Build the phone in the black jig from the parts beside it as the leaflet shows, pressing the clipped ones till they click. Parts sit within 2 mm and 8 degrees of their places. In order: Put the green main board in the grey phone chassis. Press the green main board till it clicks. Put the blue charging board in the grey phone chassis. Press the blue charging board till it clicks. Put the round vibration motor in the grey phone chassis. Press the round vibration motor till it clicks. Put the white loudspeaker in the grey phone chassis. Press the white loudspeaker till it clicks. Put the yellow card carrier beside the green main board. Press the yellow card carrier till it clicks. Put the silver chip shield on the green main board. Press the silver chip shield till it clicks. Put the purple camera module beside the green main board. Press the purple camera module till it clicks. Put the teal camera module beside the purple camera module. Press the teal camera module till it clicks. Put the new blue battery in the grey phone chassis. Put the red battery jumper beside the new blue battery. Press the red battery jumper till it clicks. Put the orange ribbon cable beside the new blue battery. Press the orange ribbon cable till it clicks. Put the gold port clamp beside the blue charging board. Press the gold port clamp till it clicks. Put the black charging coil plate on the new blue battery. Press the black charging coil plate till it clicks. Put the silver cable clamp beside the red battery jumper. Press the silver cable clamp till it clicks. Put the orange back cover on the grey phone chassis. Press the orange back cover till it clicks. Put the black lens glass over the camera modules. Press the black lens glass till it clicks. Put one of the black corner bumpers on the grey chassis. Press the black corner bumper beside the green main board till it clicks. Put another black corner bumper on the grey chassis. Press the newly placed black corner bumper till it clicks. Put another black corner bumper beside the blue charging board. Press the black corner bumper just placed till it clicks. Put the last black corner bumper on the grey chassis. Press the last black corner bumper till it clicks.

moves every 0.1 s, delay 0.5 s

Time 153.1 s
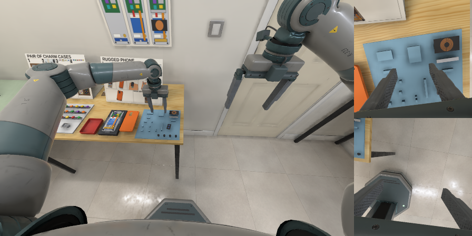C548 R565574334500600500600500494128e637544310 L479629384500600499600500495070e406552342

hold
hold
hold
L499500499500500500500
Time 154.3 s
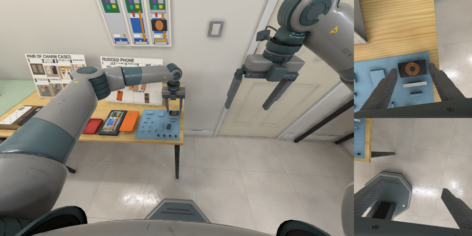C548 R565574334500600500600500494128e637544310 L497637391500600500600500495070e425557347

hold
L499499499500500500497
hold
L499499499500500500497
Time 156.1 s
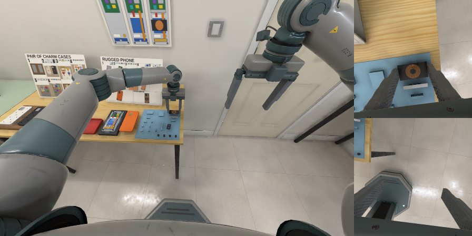C548 R565574334500600500600500494128e637544310 L496637391500600500600500495063e423557347

L435490484e444492476
L435492484e445493473
L434493484e449494472
L435495483e451497470
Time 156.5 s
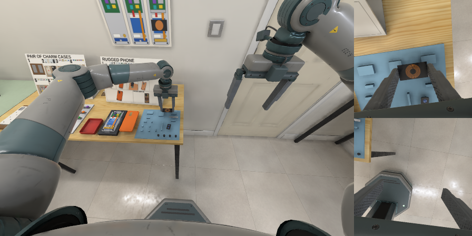C548 R565574334500600500600500494128e637544310 L481631388500600500600500495063e406553342

L435496484e452498467
L435497484e454499466
L434498484e457500464
L434500484500501500500e459500463
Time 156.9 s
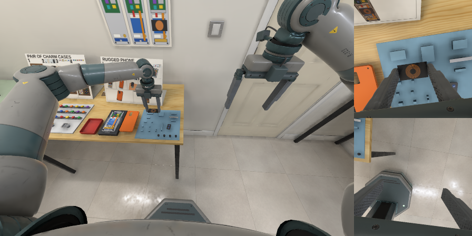C548 R565574334500600500600500494128e637544310 L459628383500600500600500494063e387550334

L435502484
L437505484
L440509484
L449512487
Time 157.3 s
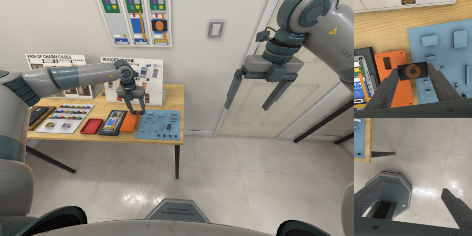C548 R565574334500600500600500494128e637544310 L438627378500600500600500494063e370550322

L463515490
L478513494
L490508497500500501500
hold
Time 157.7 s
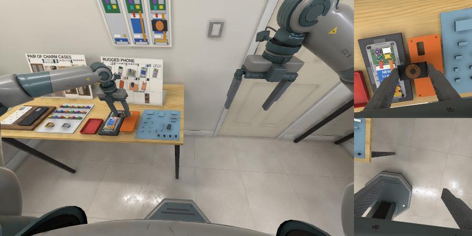C548 R565574334500600500600500494128e637544310 L416628373501600500600499494063e357551308

hold
hold
L501502498500500500490
L501505499500500500490
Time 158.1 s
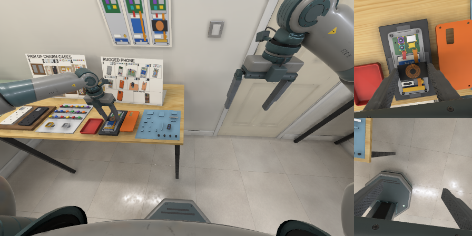C548 R565574334500600500600500494128e637544310 L404633370501600500600499494063e353552302

L501507499500500500490
L500506499
hold
L500501499500500500515
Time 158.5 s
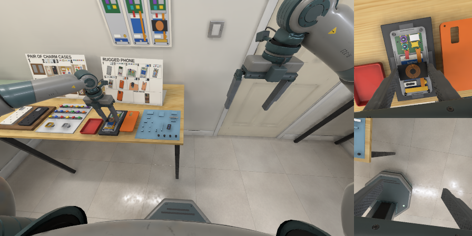C548 R565574334500600500600500494128e637544310 L403634370500600500600500494063e353553302

L501499499500500500505
L501499499
hold
hold
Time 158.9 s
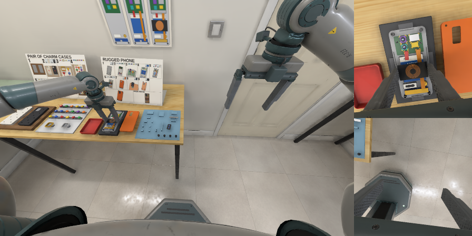C548 R565574334500600500600500494128e637544310 L403636370500600500600500494062e353554302

L500495499
L500491499
hold
hold
hold
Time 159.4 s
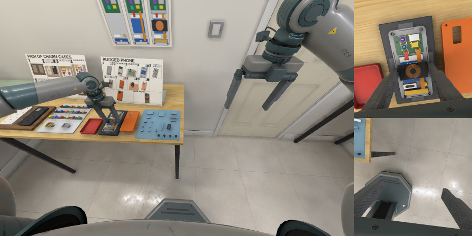C548 R565574334500600500600500494128e637544310 L403636370500600500600500494067e353554302

L501498499500500500467
hold
hold
hold
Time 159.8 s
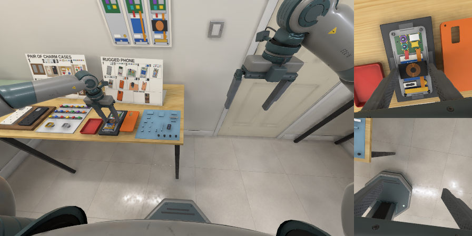C548 R565574334500600500600500494128e637544310 L403634370500600500600500494067e353553302

L500499499
L500502499
L500504499
L500507499
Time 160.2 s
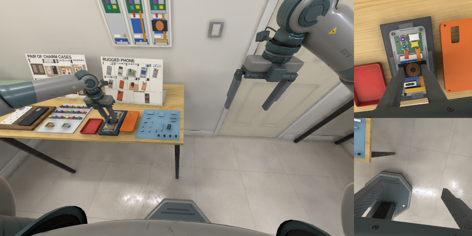C548 R565574334500600500600500494128e637544310 L403634370500600500600500494034e353553302

L501508499
L501506499
hold
L501503499
L500500499
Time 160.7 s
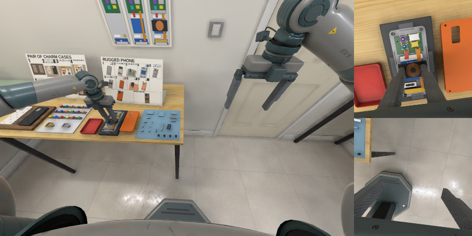C548 R565574334500600500600500494128e637544310 L403635370500600500600500494034e353553302

hold
hold
hold
L501496499
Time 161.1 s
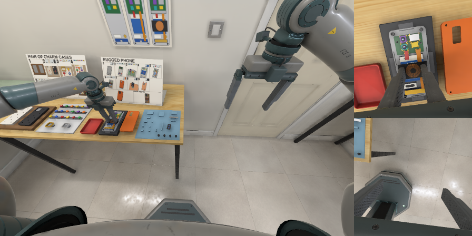C548 R565574334500600500600500494128e637545311 L403636371500600500600500494034e353554303

L502491499
L511484500
L522480502500500500530e509491513
L539480504e517489524
L551483506
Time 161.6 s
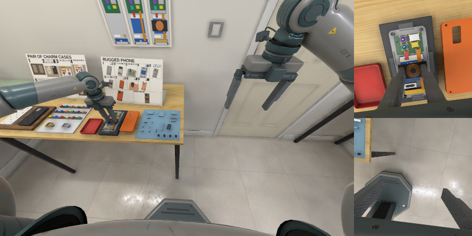C548 R565574334500600500600500494128e637544310 L403636370500600500600500494034e353554303

L561488506
L565491507
L566494507
L565496507
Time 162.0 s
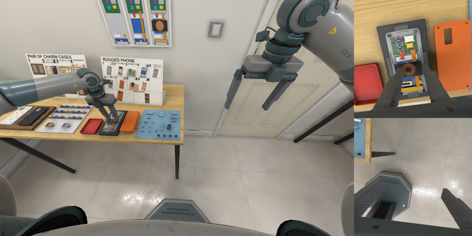C548 R565574334500600500600500494128e637545310 L409631371500600500600500494064e356551306

L565498507
L566499507501499500500
L566501507e550501536
L566502507e551501533
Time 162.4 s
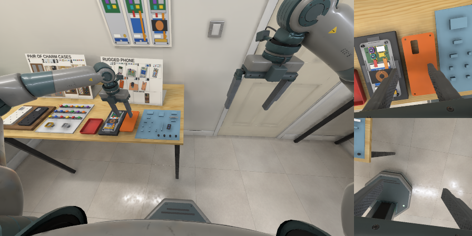C548 R565574334500600500600500494128e637544310 L430627373500600500600500494064e366550318

L565504507e553501531
L565505506
L564507506
L564509507
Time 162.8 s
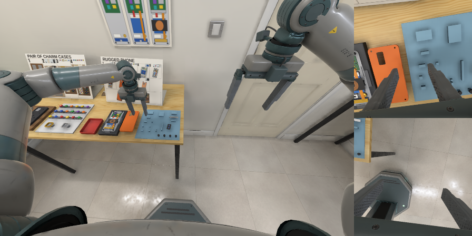C548 R565574334500600500600500494128e637544310 L452627376499600500600501494064e381550330

L561512507
L555515506
L542517504
L527517502
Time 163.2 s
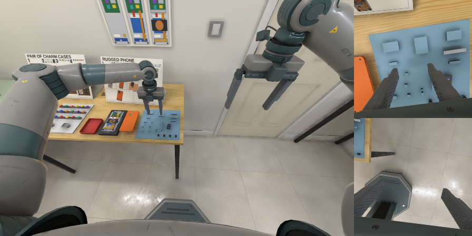C548 R565574334500600500600500494128e637544310 L474628378499600500600501495064e399550340

L513512501
L505505500
hold
hold
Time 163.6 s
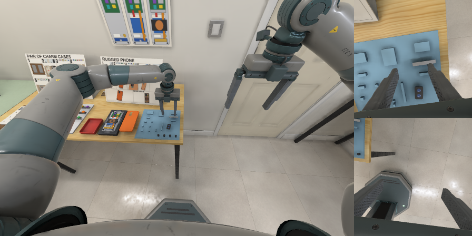C548 R565574334500600500600500494128e636544310 L492633381499600500600501495064e416554345

hold
hold
L498500499
hold
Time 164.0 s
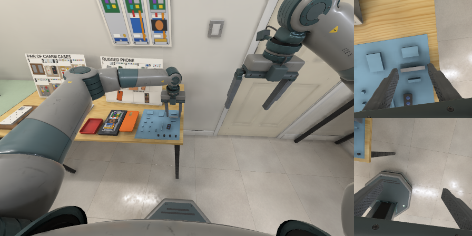C548 R565574334500600500600500494128e637544310 L496636381499600500600501495064e420556346

hold
L498499499
hold
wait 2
L500504499
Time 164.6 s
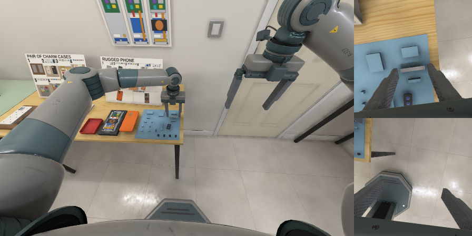C548 R565574334500600500600500494128e637544310 L496637381500600500600500495064e419556346

L500508499
L500509499
L499506499
L499503499
hold
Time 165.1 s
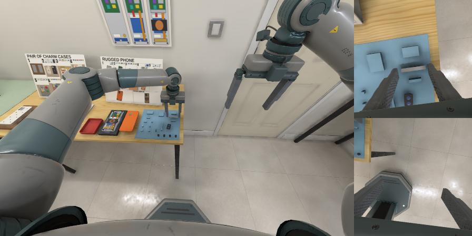C548 R565574334500600500600500494128e637544310 L496637381500600500600500495064e419556346

hold
L499499499500500500497
L499499499500500500496
hold
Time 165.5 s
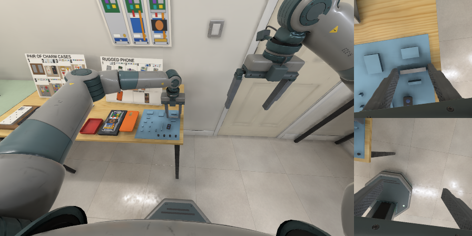C548 R565574334500600500600500494128e637544310 L496640381500600500600500495064e420558346

L499499500500500500497
hold
L499499499500500500497
hold
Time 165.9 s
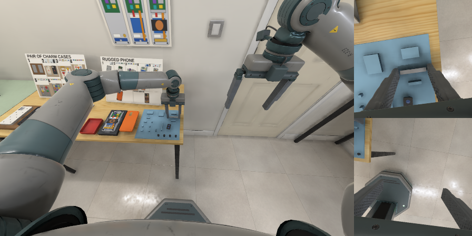C548 R565574334500600500600500494128e637544310 L496640381500600500600500495060e420558346

hold
L500498499
L500494499
L498490499
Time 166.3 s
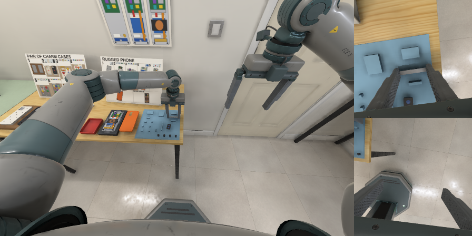C548 R565574334500600500600500494128e637544310 L496640381500600500600500495057e420558346

L490483499
L479479499
L463478499
L450480499
L440483499
L436486498
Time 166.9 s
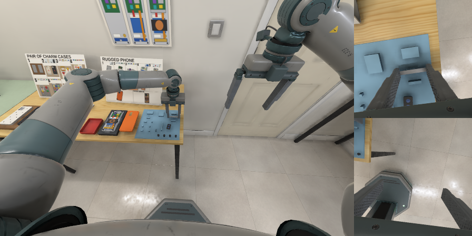C548 R565574334500600500600500494128e637544310 L496638381499600500600501495057e419557346

L435489498e450491479
L435491498
L435492498
L435494498
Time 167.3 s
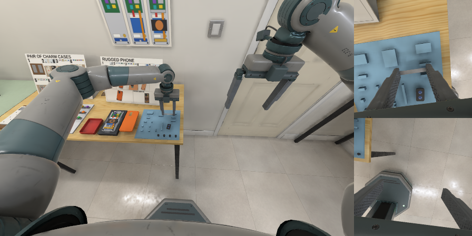C548 R565574334500600500600500494128e637544310 L483631381500600500600500495057e405553342

L435495498
L435496498
L435498498
L435499499
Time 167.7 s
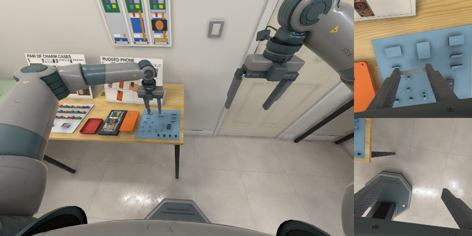C548 R565573334500600500600500494128e637544310 L462627381500600500600500495057e388550334

L435502499e468499471
L435504498
L438507498
L444510498500500500500
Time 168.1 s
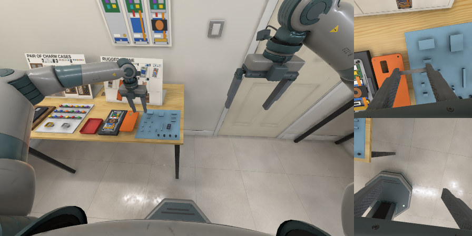C548 R565573334500600500600500494128e637544310 L440626381500600500600500494057e374550324

L458513499
L471514499
L485511499
hold
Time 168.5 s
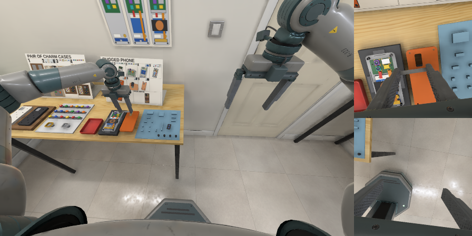C548 R565574334500600500600500494128e637544310 L418628381500600500600500494057e363551314

hold
hold
hold
hold
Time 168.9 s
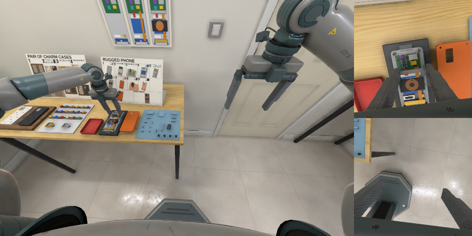C548 R565574334500600500600500494128e637544310 L404633381501600500600499494057e359553309

hold
L502498499
L503498499
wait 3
L500502499500500500490
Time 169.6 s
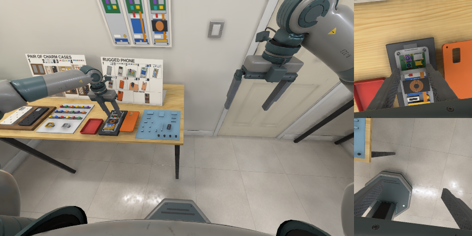C548 R565574334500600500600500494128e637544310 L403634381500600500600500494057e358553309

L500505499500500500490
L500507499500500500490
L500506499
L500504499
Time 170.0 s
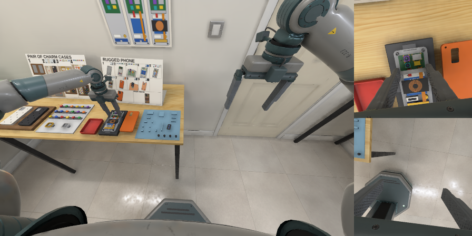C548 R565574334500600500600500494128e637544310 L404633381500600500600500494057e359553309

L501501499500500500514
L501500499500500500505
L501498499
L500495499
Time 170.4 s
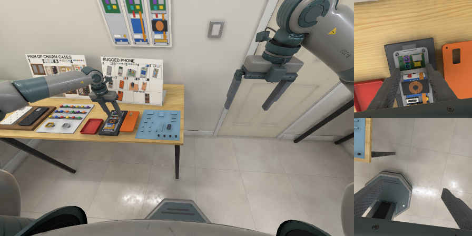C548 R565574334500600500600500494128e637544310 L404636381500600500600500494056e359554310

L500491498
L500492495
L500494492
L500497492
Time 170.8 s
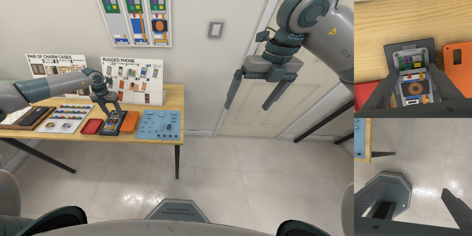C548 R565574334500600500600500494128e637544310 L404636381500600500600500494061e359554310

hold
hold
L500499499500500500469
hold
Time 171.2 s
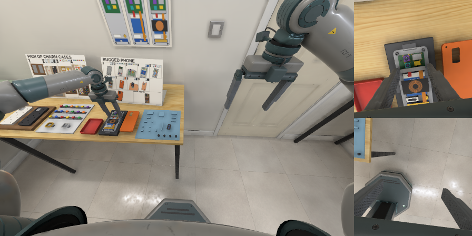C548 R565574334500600500600500494128e637544310 L404634380500600500600500494061e358553309

hold
hold
L501499499
L501502499
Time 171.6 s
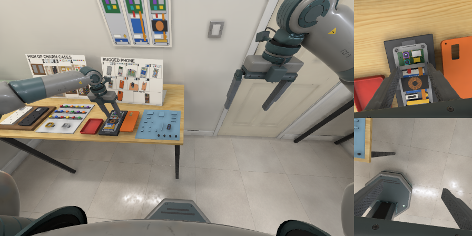C548 R565574334500600500600500494128e637544310 L404634379500600500600500494059e358553308

L501504499
L500507499
L500508499
L500506499
hold
L500502499
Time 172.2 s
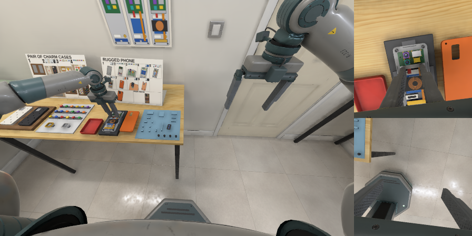C548 R565574334500600500600500494128e637544310 L404635379500600500600500494030e358554308

L500500499
hold
hold
hold
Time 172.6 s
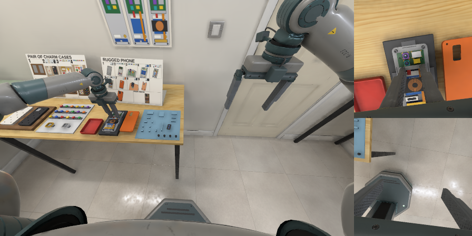C548 R565574334500600500600500494128e637545310 L404636379500600500600500494030e358554309

L500495499
L502491498500500500540
L510485496500500500540
L521482493500500500540e505490507
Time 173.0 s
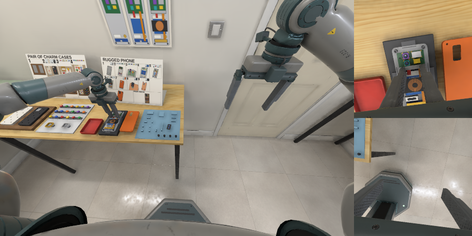C548 R565574334500600500600500494128e637545310 L404636379500600500600500494030e358554309

L536484489500500500513
L548488486
L553495484
L551500485
L540507487500500500500
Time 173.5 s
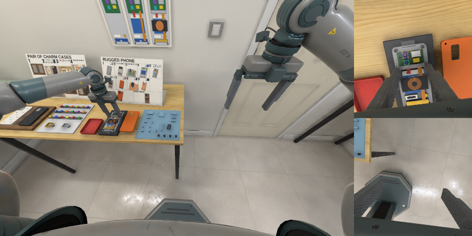C548 R565574334500600500600500494128e637544310 L405633378500600500600500494082e358553309

L528510491
L515508494
L506504497
L502501498
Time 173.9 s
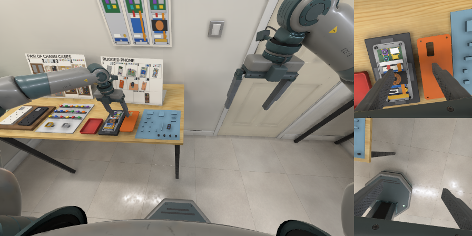C548 R565574334500600500600500494128e637544310 L420629374500600500600500495083e362551314

hold
hold
L501504499
L500509499
